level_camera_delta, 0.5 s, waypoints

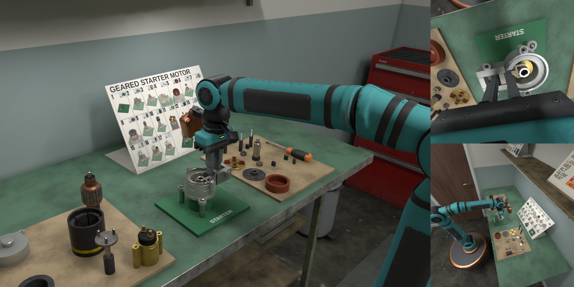R 15 539 951, 0 100 0, -72 0 -70, 18. Base. Camera 654, 2 44 90, 100 -4 0

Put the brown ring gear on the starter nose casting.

R555473522500511500500 B500500500
